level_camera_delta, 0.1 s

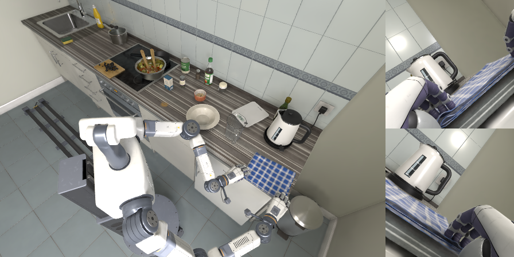R 461 1034 320, 47 68 56, 44 -73 52, 40, tips 15 20 124, 21 74 125, 4 75 125, -12 74 122, -28 76 109. L 312 1033 446, 66 68 32, -61 73 -30, 40, tips 15 -20 124, 21 -74 125, 4 -74 125, -13 -75 122, -28 -76 109. Base. Camera 1928, 1 80 60, 100 -1 0

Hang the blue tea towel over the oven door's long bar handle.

R496504496506500495499t500500500i500498500m500499500r500501500l500501500 L497503495503500493499t500500500i500501500m500501500r500501500l500500500 B500500500
